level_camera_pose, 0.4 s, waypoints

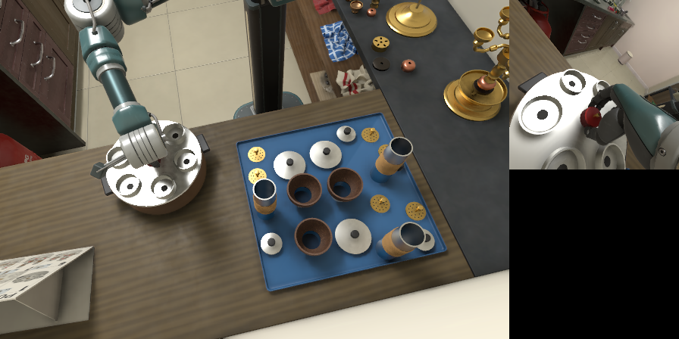R -310 703 376, 0 100 1, -54 -1 84, 33, tips 13 20 124, 24 68 125, 6 68 125, -10 41 57, -21 40 52. Base. Camera 811, -5 90 43, 100 5 0
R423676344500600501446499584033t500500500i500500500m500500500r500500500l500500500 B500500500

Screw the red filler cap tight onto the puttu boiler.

R423676343500600501530499595018t509536488i497481494m499482493r499501499
